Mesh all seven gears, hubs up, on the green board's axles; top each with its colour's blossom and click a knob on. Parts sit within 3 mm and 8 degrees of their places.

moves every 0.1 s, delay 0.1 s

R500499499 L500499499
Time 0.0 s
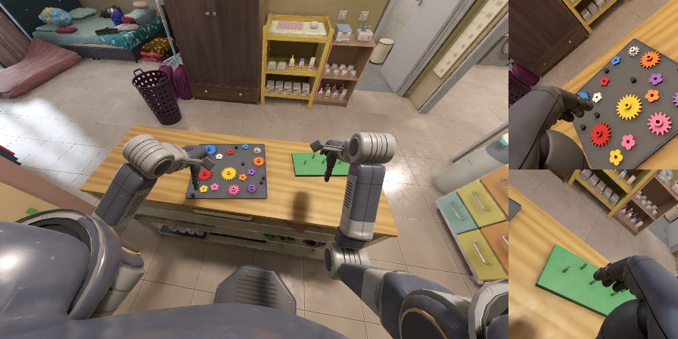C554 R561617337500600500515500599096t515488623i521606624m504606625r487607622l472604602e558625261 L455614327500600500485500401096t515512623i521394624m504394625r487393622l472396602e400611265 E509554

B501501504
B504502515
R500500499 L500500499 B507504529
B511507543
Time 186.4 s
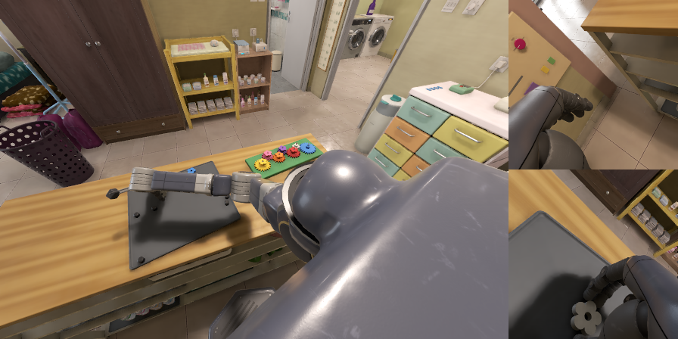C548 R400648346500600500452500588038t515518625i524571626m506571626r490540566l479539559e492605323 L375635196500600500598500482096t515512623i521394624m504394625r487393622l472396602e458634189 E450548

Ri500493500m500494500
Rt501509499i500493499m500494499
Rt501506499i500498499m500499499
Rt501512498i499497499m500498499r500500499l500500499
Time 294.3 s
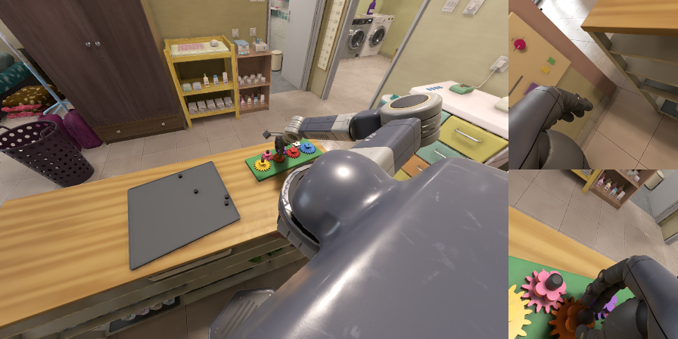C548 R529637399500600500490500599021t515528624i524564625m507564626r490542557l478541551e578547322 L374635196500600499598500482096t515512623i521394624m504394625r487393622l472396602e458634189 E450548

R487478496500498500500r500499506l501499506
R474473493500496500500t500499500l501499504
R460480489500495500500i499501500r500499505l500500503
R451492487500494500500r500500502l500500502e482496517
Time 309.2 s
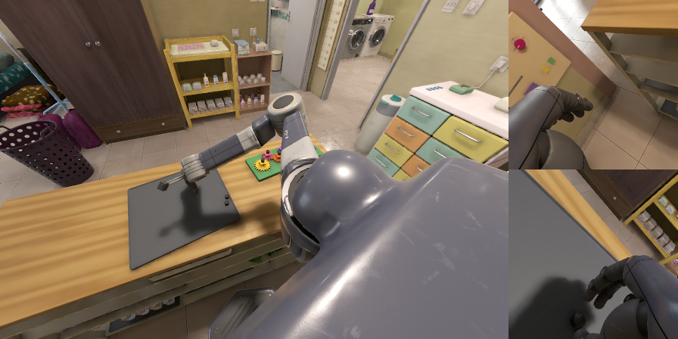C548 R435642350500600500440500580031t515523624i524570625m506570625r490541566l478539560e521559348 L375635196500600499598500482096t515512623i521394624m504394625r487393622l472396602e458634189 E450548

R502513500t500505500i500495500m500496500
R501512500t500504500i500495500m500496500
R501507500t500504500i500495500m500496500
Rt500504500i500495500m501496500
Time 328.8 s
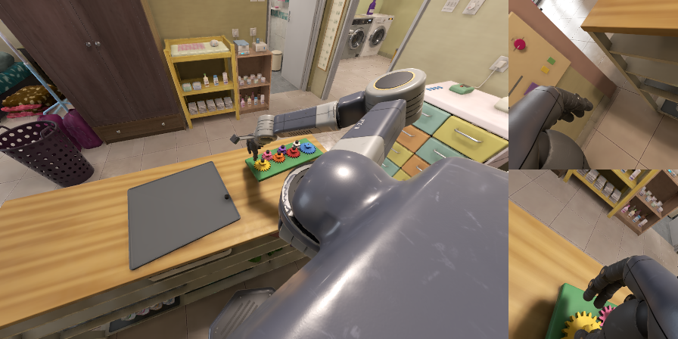C548 R495627381500600501471499596032t515523625i524570625m506570626r491540566l479539560e569539329 L374635196500600499598500482096t515512623i521394624m504394625r487393622l472396602e458634189 E450548

R463500458499492500500e484505513
R466499456500492500500e483506513
R469499454500492500500e483506513
R472502453500492500500e480509515
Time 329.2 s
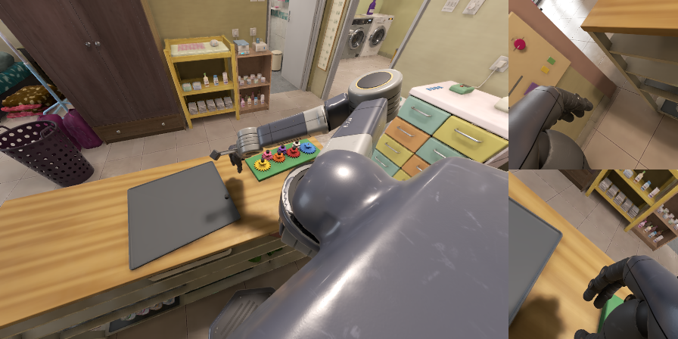C548 R479626362500600500459500591032t515523625i524570625m506570626r491540566l479539560e563541334 L374635196500600499598500482096t515512623i521394624m504394625r487393622l472396602e458634188 E450548

R476505452500491500500e478512514
R482516460500493500500e478521514
R490532476e483532513
R496535489e488534508
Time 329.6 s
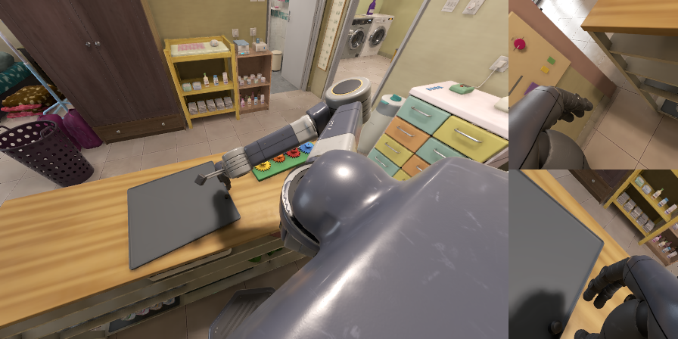C548 R469632344500600501450499586032t515523625i524570625m506570626r491540566l479539560e554547341 L374635196500600500598500482096t515512623i521394624m504394625r487393622l472396602e458634188 E450548

R500527496e495524504 Le500500500
R501515498
hold
hold
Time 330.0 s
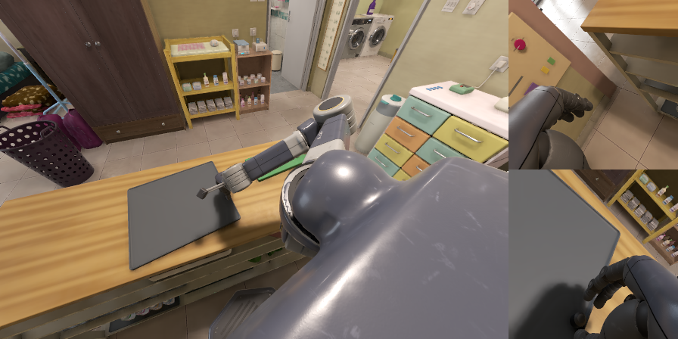C548 R469642343500600500450500586032t515523625i524570625m506570626r491540566l479539560e550558343 L374635196500600499598500482096t515512623i521394624m504394625r487393622l472396602e458634189 E450548

hold
hold
R500500500
Rt500505500i500496500m501495500
R501505499t500506500i500495500m501494500
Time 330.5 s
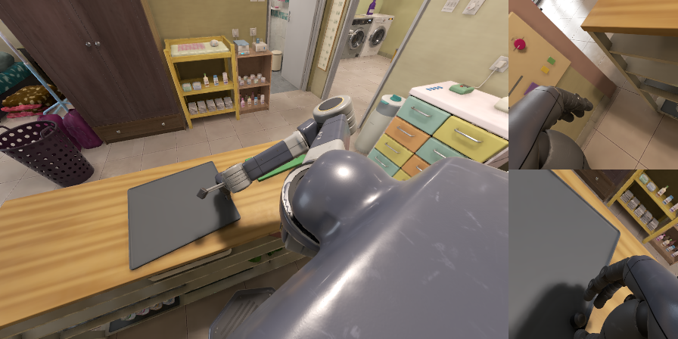C548 R469642343500600500450500587032t515523625i524570625m506570626r491540566l479539560e550559343 L374635196500600499598500482096t515512623i521394624m504394625r487393622l472396602e458634189 E450548

R501510499t500506500i500495500m500494500
R501513500t500506500i500495500m500494500
R501512500t500505500i500495500m500494500
R501507500t500505500i500495500m500494500
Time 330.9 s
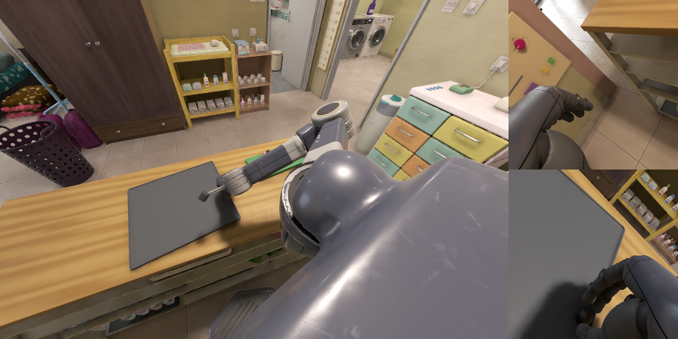C548 R469647343500600500450500586017t515531625i524564626m506562626r491540566l479539560e550562343 L374635196500600499598500482096t515512623i521394624m504394625r487393622l472396602e458634189 E450548

Rt500505500i500494500m500494500
Rt500501499i500494500m500499499
Rt500503499i499499500m500497499
Rt501509498i499498499m499495498r500500499l500500499
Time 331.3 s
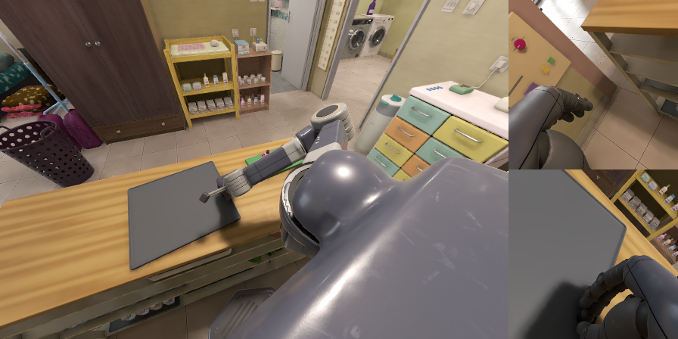C548 R469648343500600501450500586012t515532625i524559626m507559626r491540566l479539560e550563343 L374635196500600499598500482096t515512623i521394624m504394625r487393622l472396602e458634189 E450548

Rt501514496i499497498m499493497r500500497l501500497
Rt501514496i499495498
Rt501514496i499493498m500492497r500500497l501501497
Rt501513496r500500497l501501497
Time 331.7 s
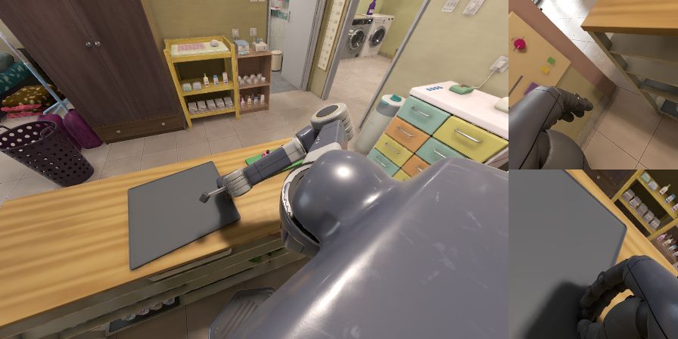C548 R469648343500600500450500586010t515534625i524560626m506559626r491540563l479539557e551563343 L374635196500600499598500482096t515512623i521394624m504394625r487393622l472396602e458634189 E450548

hold
Rr499500497l500500498
hold
R501499499r500501497l500500498
R501493499
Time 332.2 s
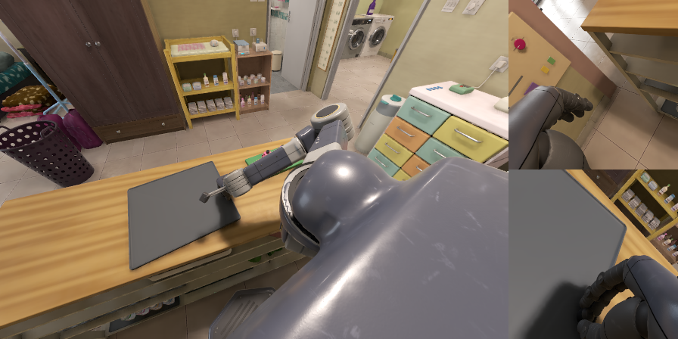C548 R469648343500600500450500586010t515534625i524559626m507559626r490540560l479540554e551563343 L374635196500600499598500482096t515512623i521394624m504394625r487393622l472396602e458634189 E450548

R501483500e500484501
R501469500r499501498l500501499e502470500
R501458502t500509497i499496498m499494497 Le500500500
R507458513500502500500r499501499l500501499
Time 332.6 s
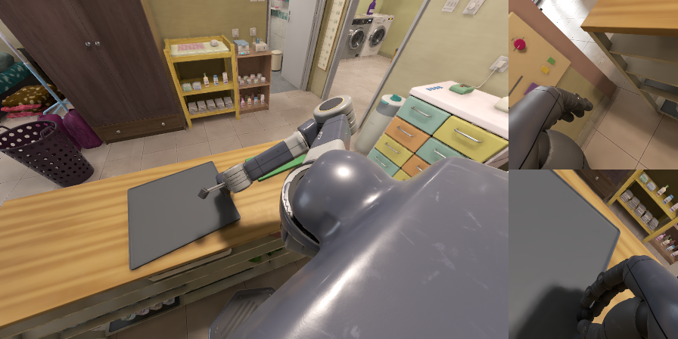C548 R469641343500600500450500587010t515534625i524559626m507559626r490541557l479540552e551557342 L374635196500600499598500482096t515512623i521394624m504394625r487393622l472396602e458634189 E450548

R515467526499504500500t500510497i499495498r500502499l500501499
R523481537500506500500i499496499m500495498
R529493543500508500500e522486484
R533499544500508500500e519489485
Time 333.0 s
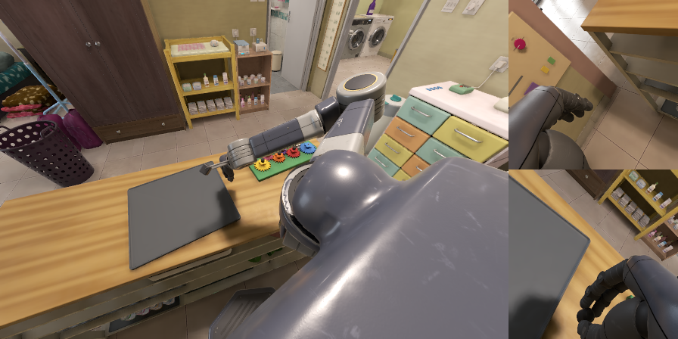C548 R475627354500600500455500589010t515533625i524559625m506558626r490543556l478542551e559543337 L374635196500600500598500482096t515512623i521394624m504394625r487393622l472396602e458634189 E450548

R536500542500508500500e518492485
R539500539500508500500e517494485
R541499537501508500500t501511497i499495498m500494497e518500485
R543499535501508500500t501510497m500495497
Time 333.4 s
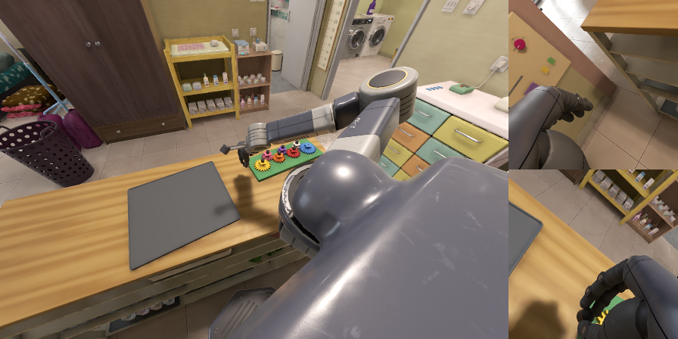C548 R491627373500600499466501594011t515533625i524559625m506558626r490543556l478542551e568539330 L374635196500600499598500482096t515512623i521394624m504394625r487393622l472396602e458634189 E450548

R544499532500507500500t501511497m499494497
R545499531500507500500m499495498
R546499529501507500500t500510497i499496499e511498488
R548499527501507500500e509497489
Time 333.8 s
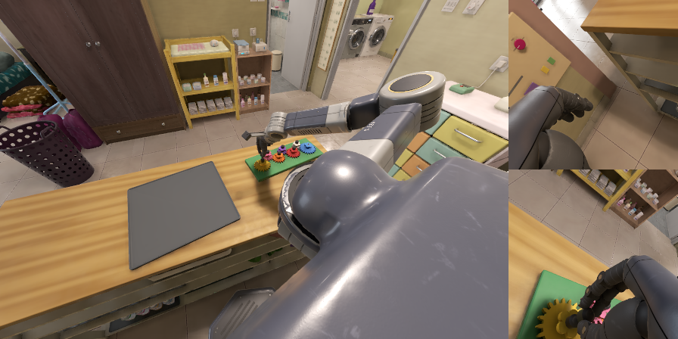C548 R510627388500600499477501597010t515534625i524559625m506558626r490543556l478542551e575539323 L374635196500600499598500482096t515512623i521394624m504394625r487393622l472396602e458634189 E450548

R549499526501506500500e508500491
R549499524500506500500i499495498e509503491
R550499523500507500500t501511497i499494498m500494497e509507492
R550499522501507500500t501509498i499495499m500494498e508510494
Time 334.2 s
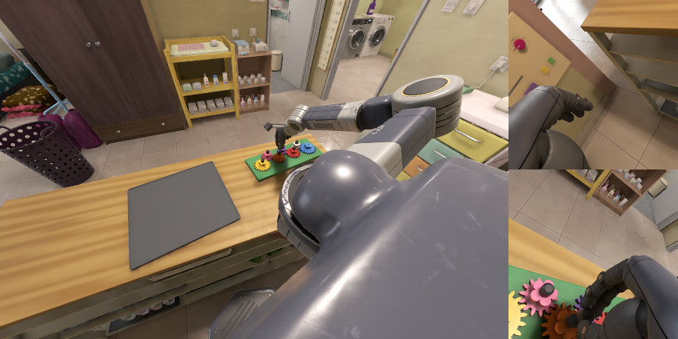C548 R531627400500600500487500599010t515534624i524560625m506559626r490543556l478542551e579539319 L374635196500600499598500482096t515512623i521394624m504394625r487393622l472396602e458634189 E450548

R549499522501507500500e507514496
R550499522500507499500t501511496i499495498e506517498
R549500522500506499500t500511497e504518500
R545505520501506500500t500512496m500494497e502521503
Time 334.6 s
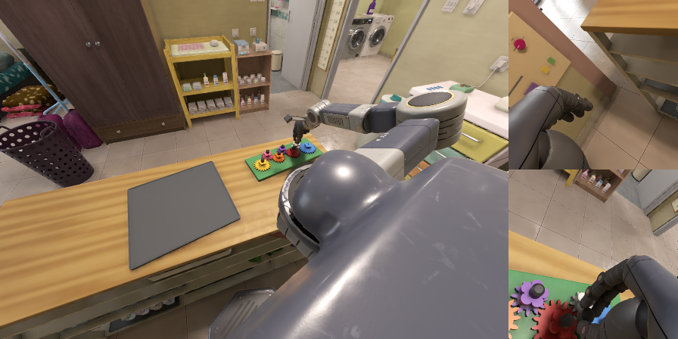C548 R553627410500600500497500600010t515533625i524559626m506558626r490543556l478542551e582545317 L374635196500600499598500482096t515512623i521394624m504394625r487393622l472396602e457634189 E450548

R539512517501506500500t500513496i499494498e499522506
R523515510t501513496m500493497
R507514503
R501508499500500499500t501511497i498495499m499494497
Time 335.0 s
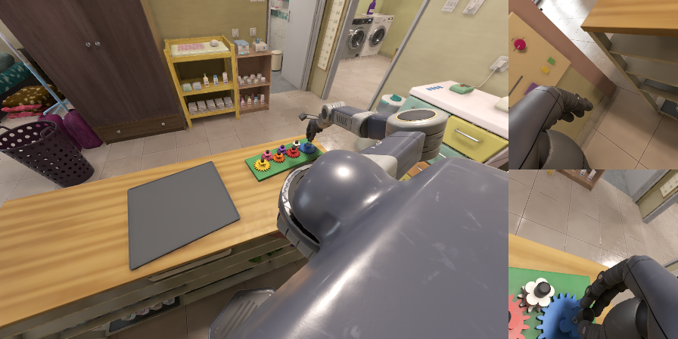C548 R569632417500600500505500600010t515534624i524559625m507558626r490543556l478542551e582554319 L374635196500600499598500482096t515512623i521394624m504394625r487393622l472396602e457634189 E450548

Rt501509498i498496499m499495498
hold
Rm500495498
hold
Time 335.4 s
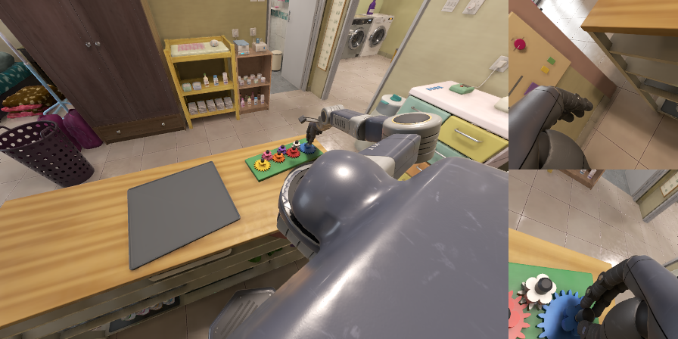C548 R569634418500600500505500600011t515533625i523560625m506558626r490543556l478542551e582556319 L374635196500600499598500482096t515512623i521394624m504394625r487393622l472396602e457634189 E450548

R499500499
R499501499
R499503499
R500504499
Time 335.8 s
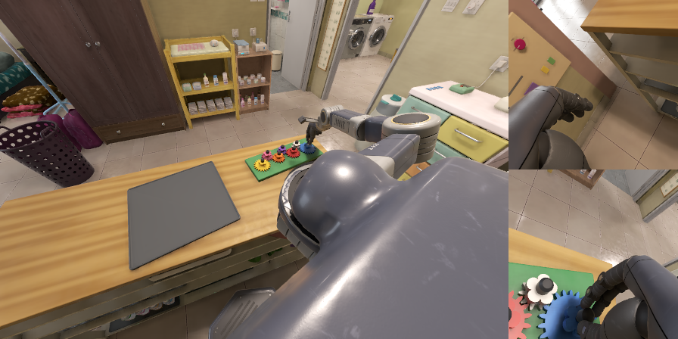C548 R569635418500600500505500600011t515533625i523560625m506558626r490543556l478542551e581556319 L374635196500600499598500482096t515512623i521394624m504394625r487393622l472396602e457634189 E450548

R500504499
R500504499
hold
hold
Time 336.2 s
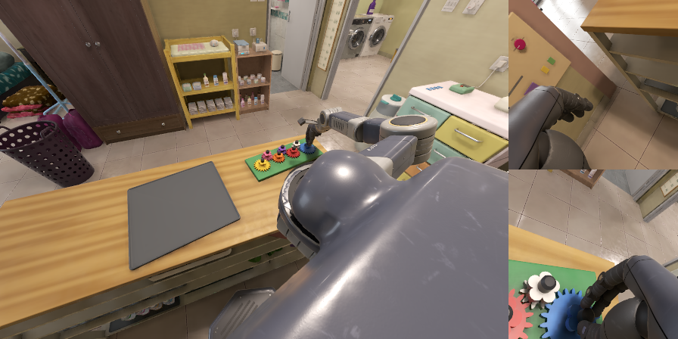C548 R569637418500600500505500600011t515533625i523560625m506558626r490543556l478542551e581557320 L374635196500600499598500482096t515512623i521394624m504394625r487393622l472396602e457634189 E450548

Rt500510497
hold
Rt500507498i500497499m500496499
Rt500502500i500499500m500499500
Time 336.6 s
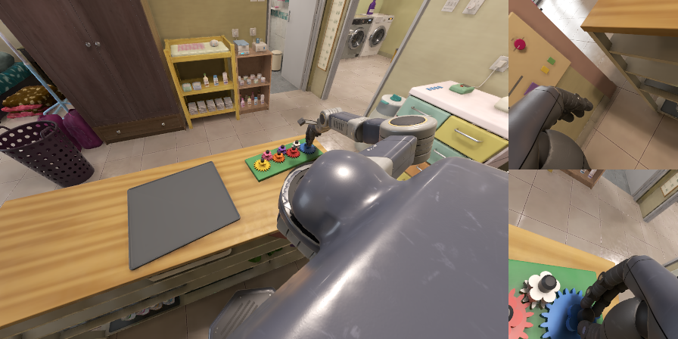C548 R569637418500600500505500600011t515533625i523560625m506558626r490543556l478542551e581558320 L374635196500600499598500482096t515512623i521394624m504394625r487393622l472396602e457634189 E450548

R500498499t500499500i500501500m500501500
Rt500498500i500502500m500502500
Rt500497500i500503500m500503500
Rt501496500i500505500m500504500
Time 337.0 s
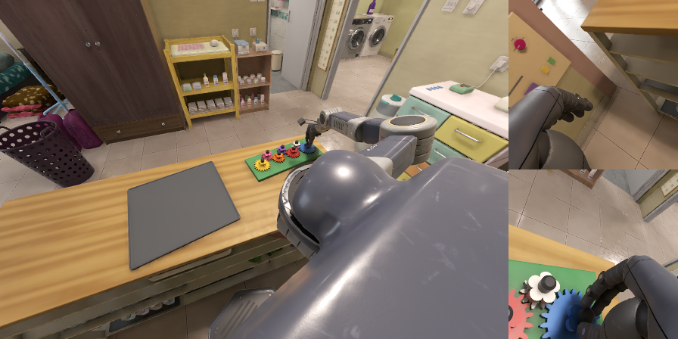C548 R569637418500600500505500600015t514531625i524561626m506560626r490543556l478542551e581558320 L374635196500600499598500482096t515512623i521394624m504394625r487393622l472396602e457634189 E450548

Rm500505499r500498504l500498504
R500498498t500498499i500502500l500499503
R500495498m500502499r500498507l501498506
R501491499r500500504
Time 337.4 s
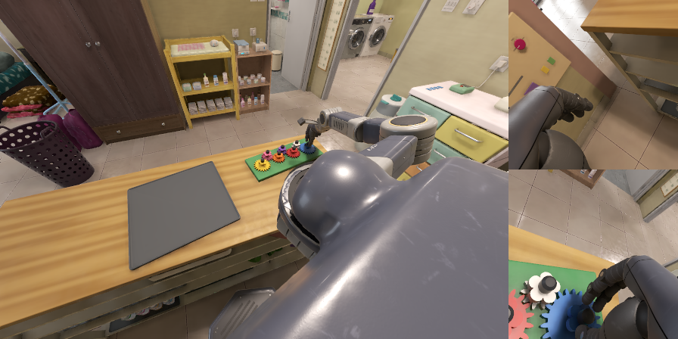C548 R569637418500600500505500600022t515528625i524565626m506565625r490541559l478540554e581557320 L374635196500600499598500482096t515512623i521394624m504394625r487393622l472396602e457634189 E450548

R501483499r500500504l500500503
R500476498t500501500r500500502l500500502
R502479497r500500502l500500502
R504488496r500500502
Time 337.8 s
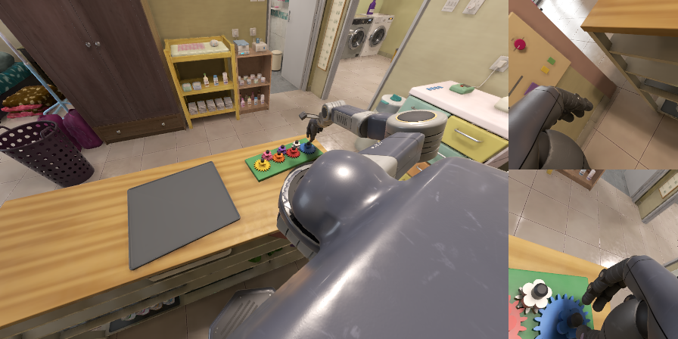C548 R569629418501600500505500600022t515528624i524565626m506566625r490541564l478539558e582554318 L374635196500600499598500482096t515512623i521394624m504394625r487393622l472396602e457634189 E450548

R503495497
R501498498r500499501
Re499497501
hold
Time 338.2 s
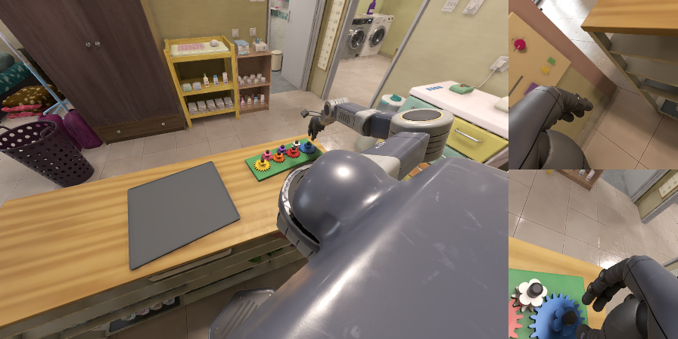C548 R570627417500600500505500600022t515529624i524565626m506566625r490540566l478539559e583553317 L374635196500600499598500482096t515512623i521394624m504394625r487393622l472396602e457634189 E450548

hold
hold
Rt512505500i501509501m500504502r500500501
Rt536520493i503534499m500516504r500499513l501499503
Rt549539479i503560486m500551501r496523546l497506528
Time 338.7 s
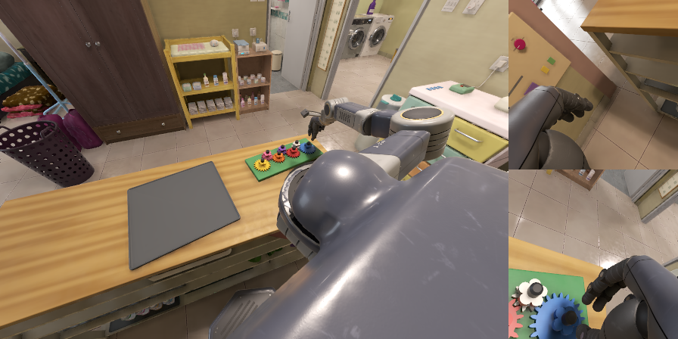C548 R570627417500600500505500600022t517529624i524567626m506566626r490540566l478539559e582552318 L374635196500600499598500482096t515512623i521394624m504394625r487393622l472396602e457634189 E450548

Rt539553463i502560477m499573484r493573549l488538544
Rt507557456i500542476m498562478r492603515l477572528
Rt492540467r496583485l483576499
Rt489521482r499539478l495547484
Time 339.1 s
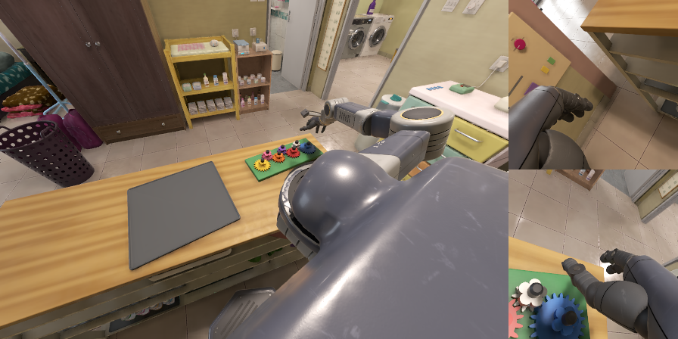C548 R570627417500600500505500600038t569583591i527634607m505637617r483605620l464572605e582552318 L374635196500600499598500482096t515512623i521394624m504394625r487393622l472396602e457634189 E450548

Rt494504498i497492507m500497502r500509492l500512492
Rt498488509i491464523m499465517r501482513l501497501
Rt491473514i490433526m500416505r504435520l506465515
Rt480460510i494424515m501407470r507404490l515430498
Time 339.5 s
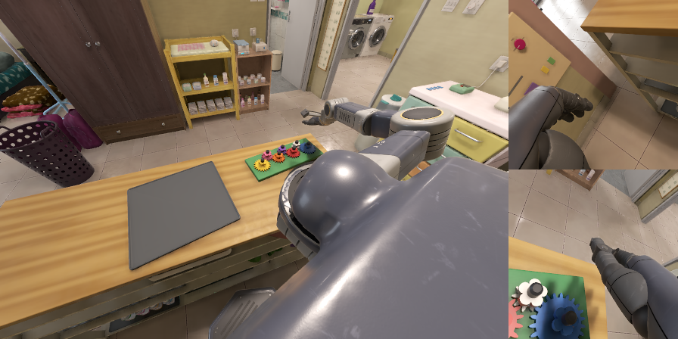C548 R570627417500600500505500600018t557600578i523629611m504638616r483640602l459617591e582552318 L374635196500600499598500482096t515512623i521394624m504394625r487393622l472396602e457634189 E450548

Rt468454497i499443502m502436452r506421454l517429470
Rt474467493i502469496r505461452l507456459
Rt484480495i501490498m501496487r501492475l505489473
Rt494496498i501495499r500499493l504500491
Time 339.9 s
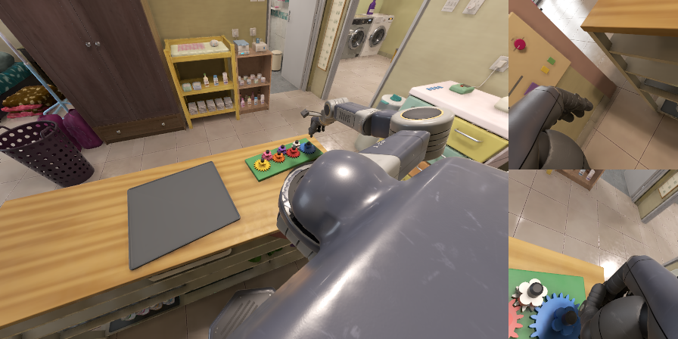C548 R570627417500600500505500600000t529551583i517553626m505544581r490541575l475538572e582552317 L374635196500600499598500482096t515512623i521394624m504394625r487393622l472396602e457634189 E450548

Rt498498499i500497499m500500496r500500495l501500495
R500504499t499499499m500500496l501501496
R500510498
R500513498t499499500
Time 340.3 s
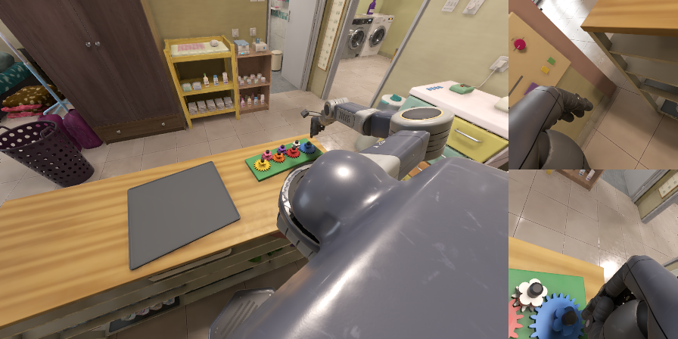C548 R570628417500600500505500600000t522545581i517548625m506544576r490540567l478538561e582552318 L374635196500600499598500482096t515512623i521394624m504394625r487393622l472396602e457634189 E450548

R501512499
R500507499
hold
R500499498
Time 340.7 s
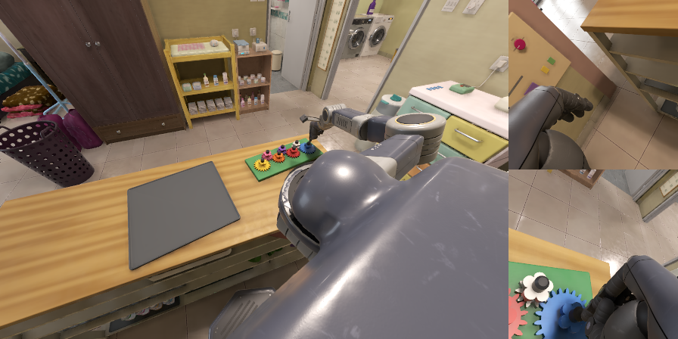C548 R570633417500600500505500600000t521544581i517547624m506543575r490540566l478539560e582556318 L374635196500600499598500482096t515512623i521394624m504394625r487393622l472396602e457634188 E450548

hold
hold
hold
R501502500
R501505500
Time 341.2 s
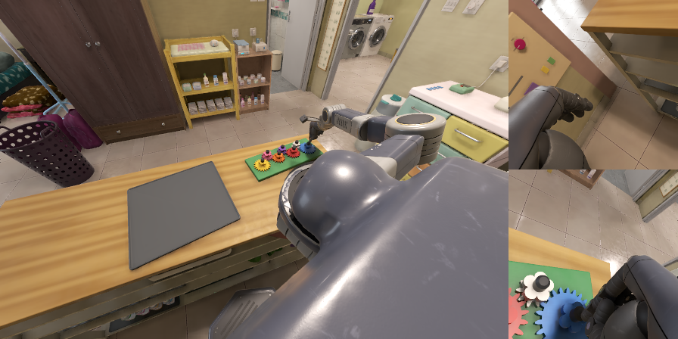C548 R570633417500600500505500600000t521544581i517547624m506543575r490540566l478539560e582556318 L374635196500600499598500482096t515512623i521394624m504394625r487393622l472396602e457634189 E450548

R500508500
R500510499
R500514497
R500518496i500503501e499506501
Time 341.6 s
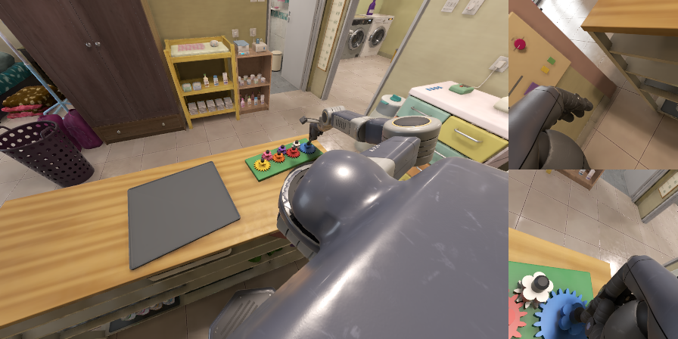C548 R570635418500600501505499600000t521544581i518544623m506543575r490540566l478539560e582558319 L374635196500600500598500482096t515512623i521394624m504394625r487393622l472396602e458634189 E450548

R500521496e498507503
R499524496e498509502
Re498509503
R499524495i499506502
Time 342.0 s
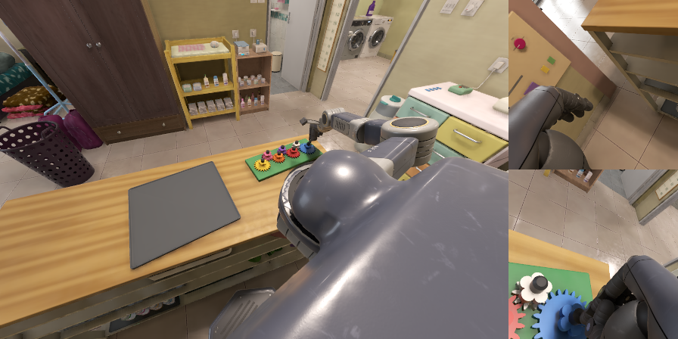C548 R571635420500600503505497600000t521543581i518542622m506543575r490540566l478539560e582558321 L374636196500600500598500482096t515512623i521394624m504394625r487393622l472396602e458634191 E450548

Ri498506502
Ri498507503
R499523495i498509503
R499518495
